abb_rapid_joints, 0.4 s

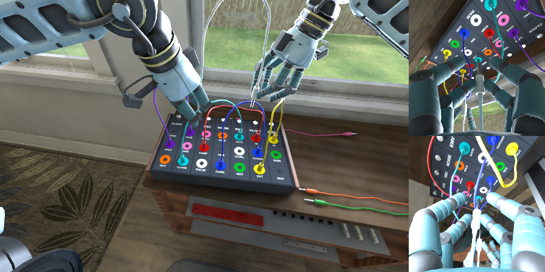R joints 103 27 -76 73 -67 100 25, 509 -68 304, -9 35 -93, -88 -46 -9, 25, tips 19 -21 131, 19 21 131, -19 11 134, -19 -14 134. L joints 121 47 -87 119 -71 84 121, 409 87 300, 27 -23 -93, 69 72 3, 32, tips 19 24 131, 19 -24 131, -19 -7 132, -19 17 131. Torso joints 598. Base. Camera 131 14 536, 66 12 -75, 18 -98 0
T_ROB_R: MoveAbsJ [103.2,26.9,-75.8,72.7,-66.8,99.6,24.5], vmax, fine, tool0;
T_ROB_R: g_MoveTo 25.2;
T_ROB_R: Set_thumb [18.6,-20.8,131.0];
T_ROB_R: Set_index [18.6,20.7,131.3];
T_ROB_R: Set_middle [-18.6,11.2,133.7];
T_ROB_R: Set_ring [-18.6,-13.6,134.2];
T_ROB_L: MoveAbsJ [120.8,47.2,-87.5,119.2,-71.2,83.8,120.7], vmax, fine, tool0;
T_ROB_L: g_MoveTo 31.7;
T_ROB_L: Set_thumb [18.6,24.1,131.4];
T_ROB_L: Set_index [18.6,-23.8,131.2];
T_ROB_L: Set_middle [-18.6,-7.4,131.5];
T_ROB_L: Set_ring [-18.6,17.1,130.7];
Set_torso [598.2];
Set_base [0.0,0.0,0.0];

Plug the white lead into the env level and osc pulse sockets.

T_ROB_R: MoveAbsJ [91.9,32.9,-80.1,84.5,-73.3,87.3,24.1], vmax, fine, tool0;
T_ROB_R: g_MoveTo 24.9;
T_ROB_R: Set_thumb [18.6,-20.6,131.0];
T_ROB_R: Set_index [18.6,20.4,131.2];
T_ROB_R: Set_middle [-18.6,-1.5,128.6];
T_ROB_R: Set_ring [-18.6,-3.5,130.6];
T_ROB_L: MoveAbsJ [111.0,50.8,-97.4,130.0,-87.7,72.1,126.2], vmax, fine, tool0;
T_ROB_L: g_MoveTo 31.8;
T_ROB_L: Set_thumb [18.6,24.7,131.1];
T_ROB_L: Set_index [18.6,-24.0,131.2];
T_ROB_L: Set_middle [-18.6,6.3,124.6];
T_ROB_L: Set_ring [-18.6,3.8,126.0];
